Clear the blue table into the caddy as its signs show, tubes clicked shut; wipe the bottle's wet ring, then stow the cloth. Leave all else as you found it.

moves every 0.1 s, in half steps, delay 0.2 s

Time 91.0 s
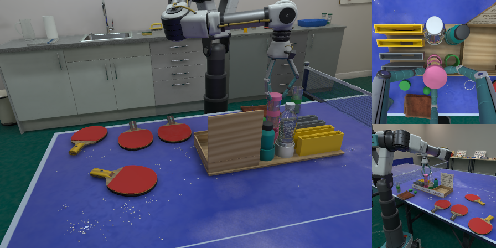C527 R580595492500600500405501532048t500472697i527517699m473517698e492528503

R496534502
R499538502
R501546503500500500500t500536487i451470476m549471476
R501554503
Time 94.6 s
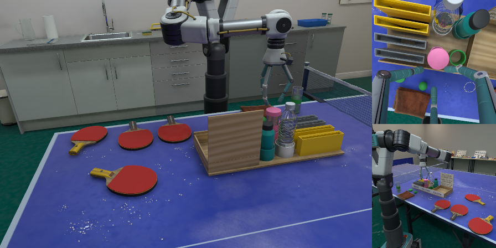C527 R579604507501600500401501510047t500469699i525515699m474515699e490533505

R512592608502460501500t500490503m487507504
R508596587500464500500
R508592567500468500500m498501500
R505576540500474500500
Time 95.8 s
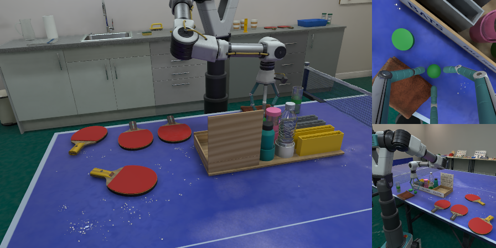C527 R581631533499600500404500472049t500469700i527515700m473516700e497546511

hold
R500498500
hold
hold
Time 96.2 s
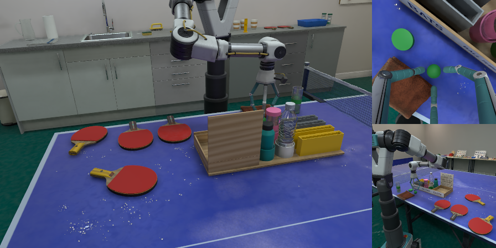C527 R581631533500600500404500472049t500469700i527515700m473516700e497546511

R501508503
R500516504
R500528504
R501532503
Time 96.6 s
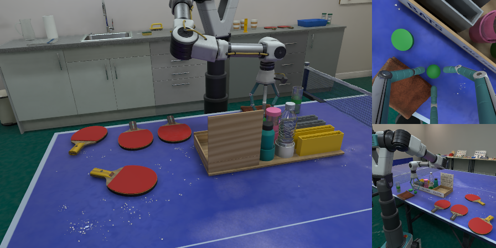C527 R581632533500600500404500472049t500469700i527515700m473516700e497546511

R501532503
R501526503t500504500i497499500m502499500
R501518503t500506500i492496500m507496500
Ri491495500m509495500
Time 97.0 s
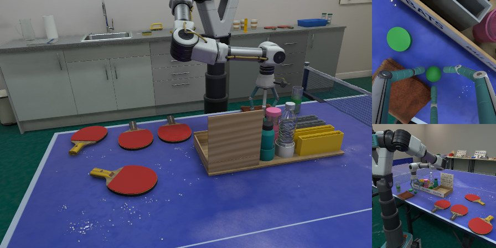C527 R581637533499600500404500472049t500469700i527515700m473516700e497549512

Rt500506500i496497500m504497500
R501500503t500502499
Rt500506498i493496498m507496498
Rt500509497i487493496m513493496
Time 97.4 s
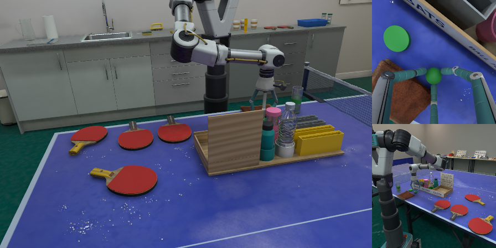C527 R581639533500600500404500472037t500475700i521512700m478512700e497549512

Rt500511497i485491495m515492495
Ri486492495
hold
hold
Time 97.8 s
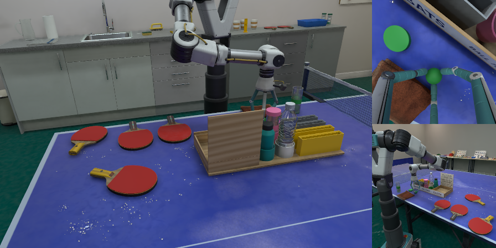C527 R581639533500600500404500472033t500477699i520511699m480512699e497549512

R501484503
R501470503
R506452506
R515440511
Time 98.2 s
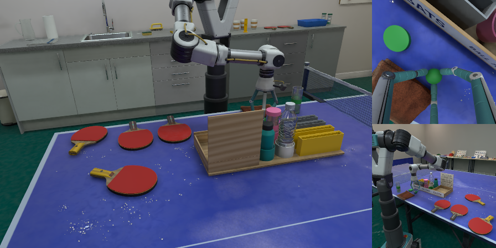C527 R581638533500600500404500472031t500478699i519511699m481512699e497548512

R536428525
R557422537500498500500
R578422549i487494496
R589424558
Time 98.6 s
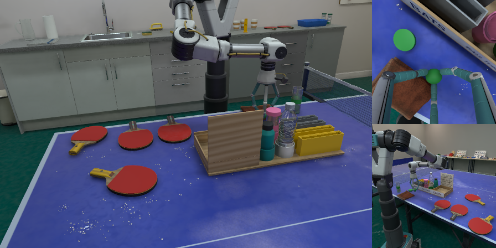C527 R583630534500600500404500472031t500478698i518511699m481511699e499546511

R595428563
R597432564
R599436568
R599440568
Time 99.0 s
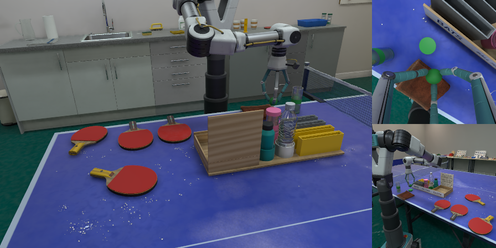C527 R599616543500600500404500471031t500478698i518511699m481511699e519543512

R601446569
R600452571
R594462565499500497500
R582474558
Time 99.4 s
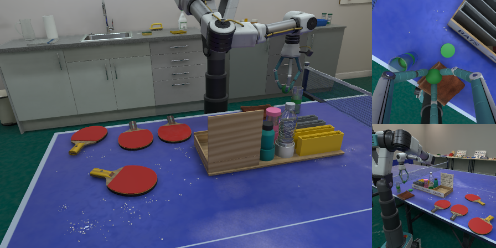C527 R615607554499600500404500471030t500479698i518511699m481511699e538540517

R562488544
R544496532
R524500518i487495496m513492496
R510500510
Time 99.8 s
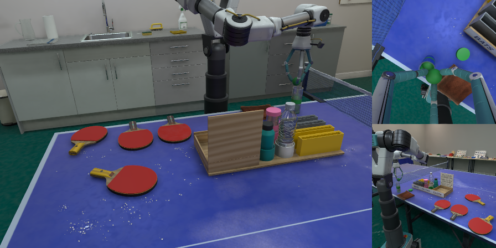C527 R628603563500600500404500471030t500478698i518511699m481511699e550538524

hold
hold
hold
hold
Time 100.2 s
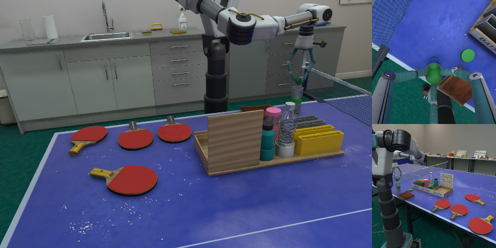C527 R631603564501600500404501471030t500479698i518511699m480511699e551538524

hold
R502512501
R502526501t500507498i488494496m514494495
R500536500
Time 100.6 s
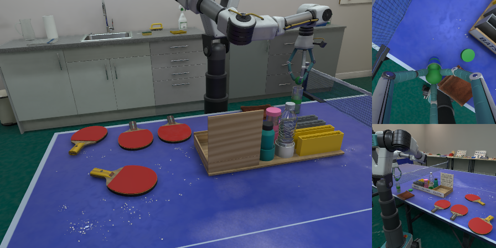C527 R631603565501600500404501471030t500479698i518511699m480511699e551538524

R502536501t500506499i491496497m511495497
R502526501t500502499i497499499m503498499
R501516503t500499500i500501500m499500500
Rt500499500i501501500m498500500
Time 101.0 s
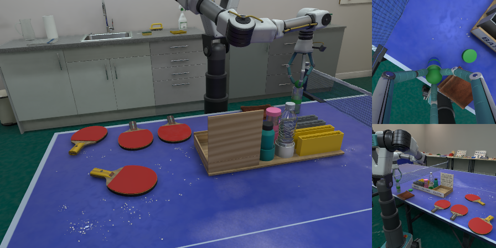C527 R631609564501600500404501471031t500478699i518511699m481511699e550540525

Rt500498500i501501500m498500500
Rt500498500i502501500m498501500
Rt500495500i505503500m497502500
Rt500495500i505502500m497502500
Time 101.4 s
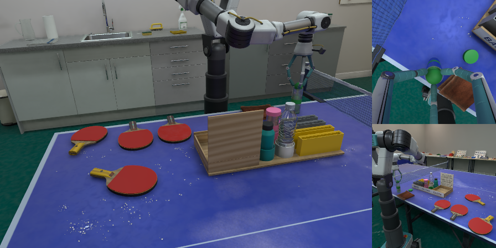C527 R631610564501600500404501471035t500476699i520512699m478512699e550541525

Rt500496501
hold
hold
R498488495t500494500i506503500m494504500
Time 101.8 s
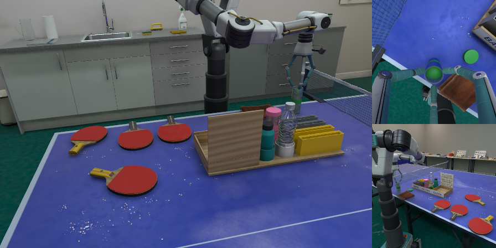C527 R631610564501600500404501471045t500471699i525515699m475514699e550541525

R495480485499502502500t500490500i509505500m491506500
R486478464
R475488442
R460510420
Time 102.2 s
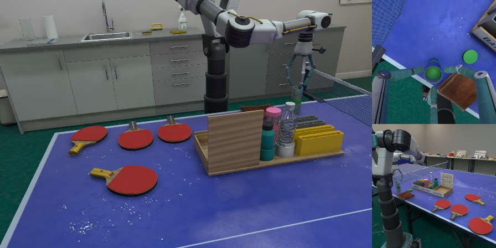C527 R630609563501600500404501472057t500465699i530517699m470517699e550540525

R450532410
R441556409
R440572415e418530474
R441586425
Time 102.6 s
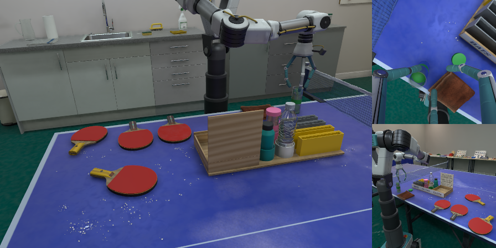C527 R624611550500600500404500472066t500461699i534520699m466520699e539540518

R445592434
R457590450
R469582466
R483566481500498500500
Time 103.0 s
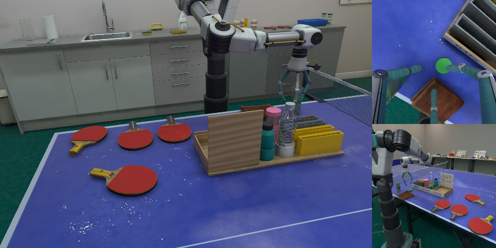C527 R615623538500600500404500472066t500461699i534520699m466520699e529544516

R492548491
R497528498
hold
hold
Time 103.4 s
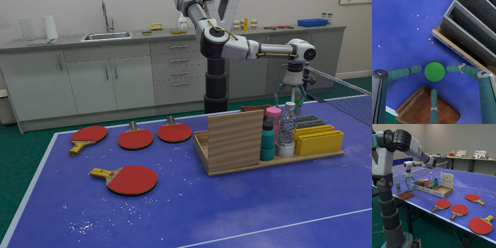C527 R611635533500600500404500472066t500461699i534520699m466520699e525548516

hold
hold
R501508503
R502520501
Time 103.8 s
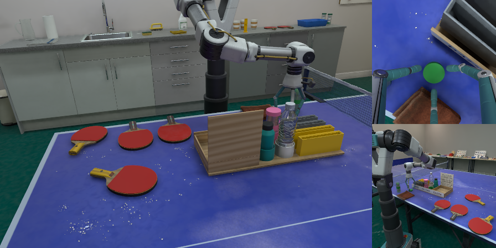C527 R611637533500600500404500472066t500461699i534520699m466520699e525549517

R502528501
R502526501t500503500i498499501m502499501
R501518503t500508500i493496501m507496501
R501510503t500512500i490494500m510494500
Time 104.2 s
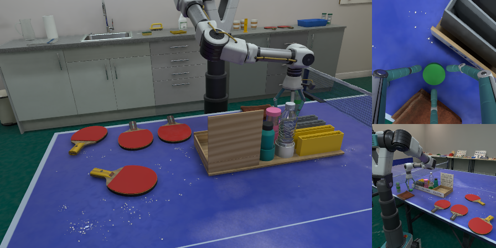C527 R611640533500600500404500472066t500461699i534520699m466520699e525550518

R501504503t500504499i495497499m505497499
Rt500517495i479487493m521487493
Rt500532489i460477483m539477483
Rt500541485i450471476m550471476
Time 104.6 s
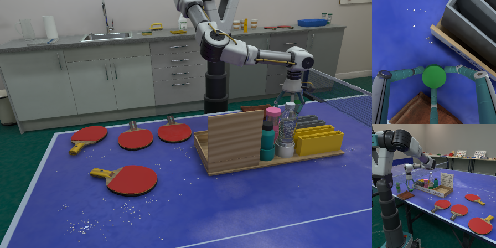C527 R611642533500600500404500472052t500468700i528517700m471517700e525551518

hold
Rt500538486i451469476
hold
hold
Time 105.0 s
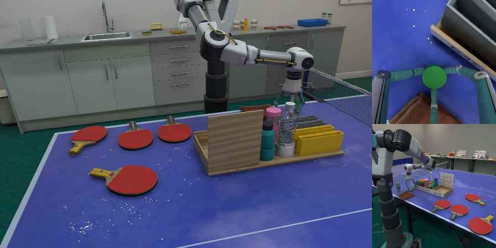C527 R611642533500600500404500472048t500471698i526517699m473516698e525551518

R499486502
R501472503
R501454503
R502440508
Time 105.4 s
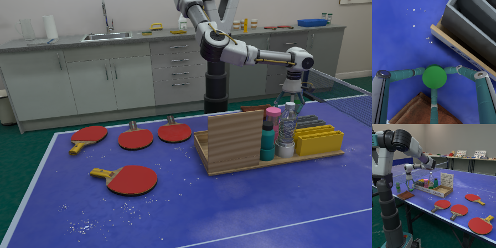C527 R611642533500600500404500472048t500471697i527517699m474516698e525551518

R508420518
R516404532
R525396549
R533392563t500537487i451468475m549472477
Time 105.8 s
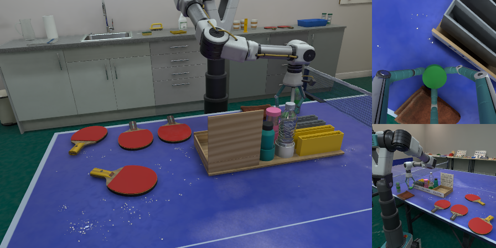C527 R611631534500600500404500472048t500471697i527517699m474516698e526546515

R538398575
R544404585
R549420592
R553438597e577488535
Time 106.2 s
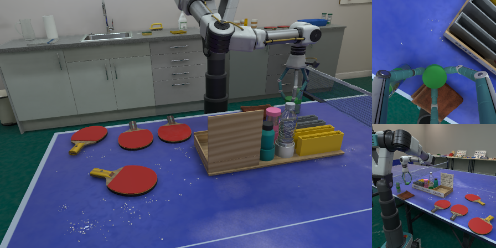C527 R616616543500600500404500472048t500471698i527517699m474517698e531541515

R551464593e573498541
R544486585e563506543
R532504564
R521514544
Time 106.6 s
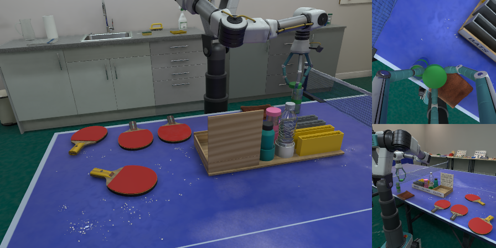C527 R624605557500600500404500472048t500471698i527516699m474517698e544539520

R512512523
hold
hold
hold
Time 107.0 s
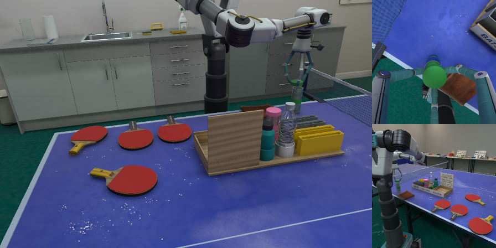C527 R629607566500600500404500472048t500471698i527516699m474517698e550540525

R501500503
R503502499
R505506498
R509508496
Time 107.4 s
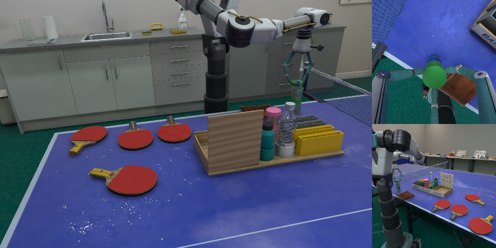C527 R629607566500600500404500472048t500471698i527516699m474517698e550540525

R509508496
R508508498498500499500
R505510498
R503512502
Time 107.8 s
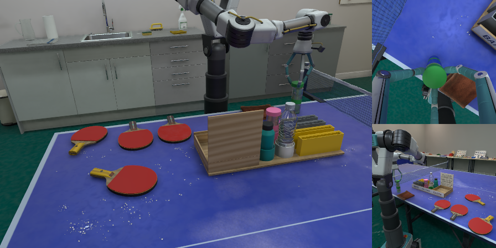C527 R630609565500600500404500472048t500471698i527516699m474517698e551540525

R502514501
R502514501
R502514501
R501514503
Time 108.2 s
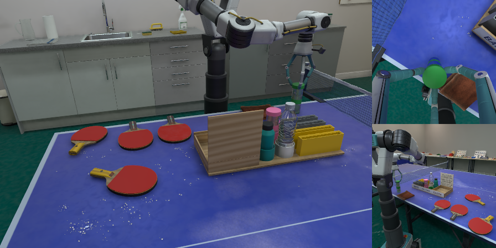C527 R631611565500600500404500472048t500471698i527516699m474517698e551541526

R501514503
R501514503
R501510503
R501498503
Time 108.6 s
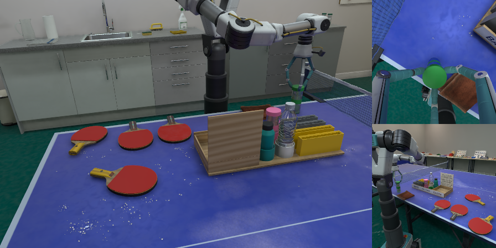C527 R631613565500600500404500472048t500471698i527516699m474517698e550542526

hold
hold
hold
hold
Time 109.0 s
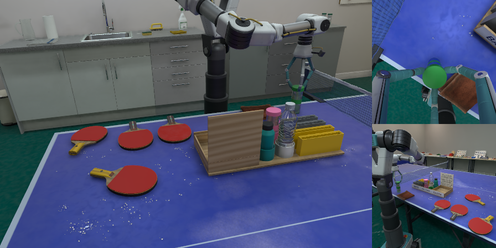C527 R631613565500600500404500471048t500471698i527516699m474517698e551542526

Rm547471477
R501502503
R501512503
R501522503
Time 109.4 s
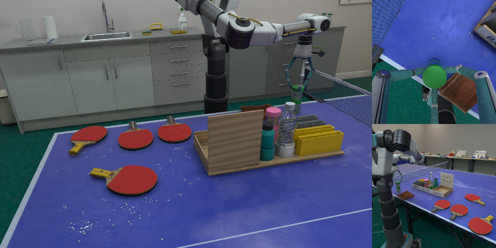C527 R631613565500600500404500472048t500471698i527516699m474517698e551542526

R499530502
R499536502
Rt500538486i450471476
R500530500
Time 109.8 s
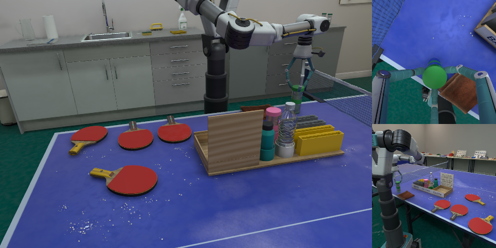C527 R631614565501600499404500471048t500471697i527517698m475517698e551542527

R500520500
R500510500
R499502502
R499498502
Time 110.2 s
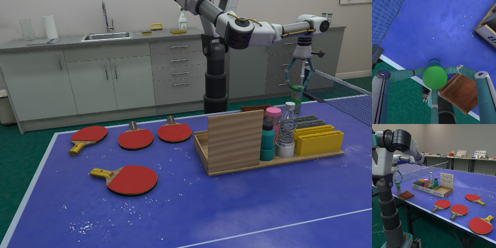C527 R631614565501600499404500471048t500472697i527517698m474517698e551542527

R499498502
R499498502
hold
hold
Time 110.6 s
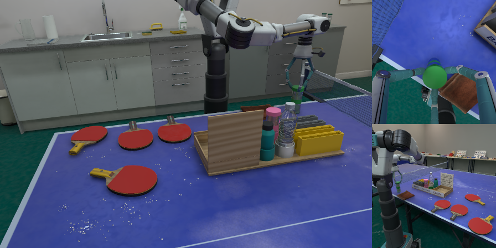C527 R631614565500600499404500471048t500471697i527517698m474517698e551542527

R501486503
R499474502
R497466498500496500500
R488464493500492500500
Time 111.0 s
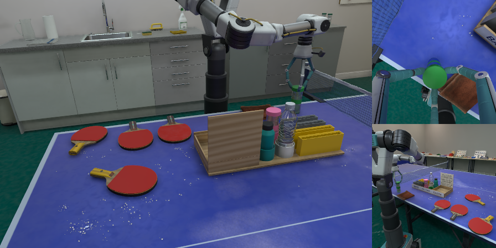C527 R631613565500600500404500472048t500472697i527518698m474517698e551541526

R472468480500486500500
R455468463500484500500
R432468441500482500500i452469477m548472477
R415468427502480501500
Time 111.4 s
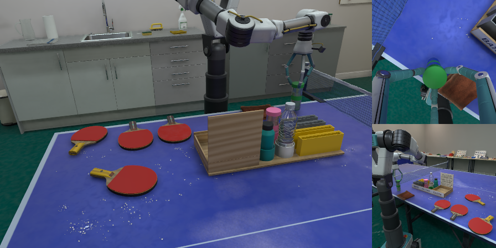C527 R628607563500600500406500467048t500472697i527518698m474517698e547538522

R404468418501480503500
R399468415501480503500e389482444
R397470414499482502500t500537487i450470476m548471477
R397472414499482502500
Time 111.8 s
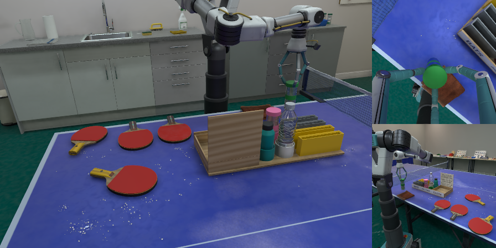C527 R614602550500600500410500457048t500472697i527517699m475517698e531535512

R397474414499482502500
R399472415502482501500
R399474415502482501500
R398474412500482500500
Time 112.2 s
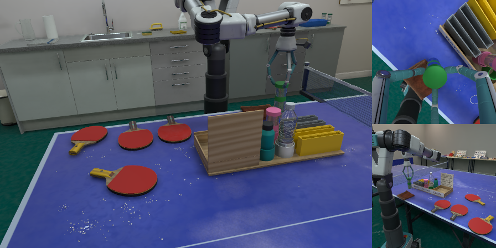C527 R597598535500600500415500447048t500472697i527517699m475517698e511531505

R399476410499482502500
R400478409499482502500
R404482406501482503500
R407488404499482502500
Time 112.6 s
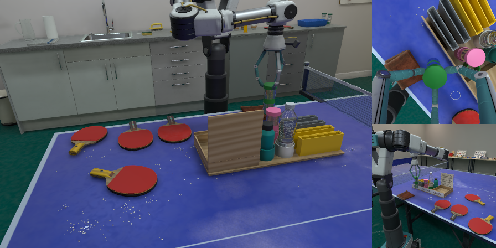C527 R583595522501600500420500440048t500472697i527517699m475517698e496527503

R419492396499482502500
R431498394499480502500m547470477
R453504400499480502500
R473510413500482500500
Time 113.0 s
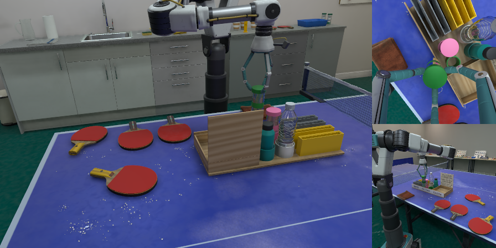C527 R567593506500600500427500432048t500472697i527517699m475517698e479523504

R491512439500484500500
R498512462500486500500
R502508485
hold
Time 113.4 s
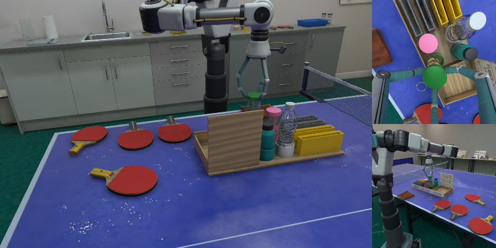C527 R561594491500600501434500425048t500472697i527517699m474517698e474521505

hold
R501498503498500499500
hold
hold
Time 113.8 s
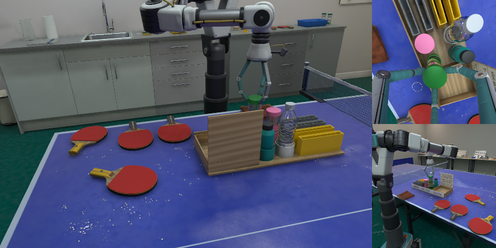C527 R561595488500600501438500422048t500472697i527517699m474517698e474521504

hold
R502506501
R504516498
R504524498
